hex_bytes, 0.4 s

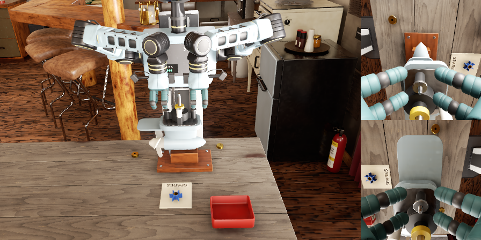R -87 483 983, -1 100 1, 2 -1 100, 30, tips 18 -23 109, 19 23 109, -19 24 109, -19 -23 109. L 44 484 979, 0 100 1, -2 1 -100, 30, tips 18 23 109, 19 -23 109, -19 -23 109, -19 23 109. Base. Camera 714, -2 48 88, 100 4 0

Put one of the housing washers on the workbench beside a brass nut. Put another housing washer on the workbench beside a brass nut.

7FA7FD864800800800BB18008008008008008008008008008008008008047FB856800800800BAF800800800800800800800800800800800800800800800
